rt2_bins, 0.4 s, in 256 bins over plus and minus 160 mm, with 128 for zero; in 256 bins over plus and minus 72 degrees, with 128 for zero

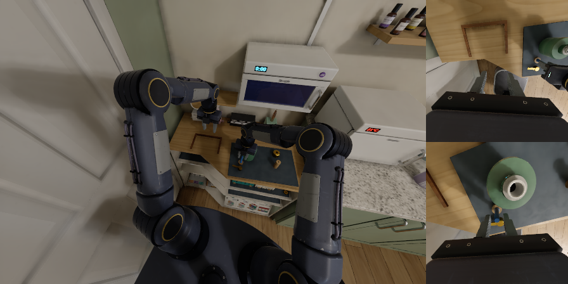R 518 34 82, -1 0 -100, 0 -100 0, 28. L 521 239 233, 0 0 -100, 0 -100 0, 46. Base. Camera 44 29 786, 57 23 -79, 37 -93 0

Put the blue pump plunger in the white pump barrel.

0 128 128 124 128 128 128 255 128 128 128 128 128 128 148 128 128 128
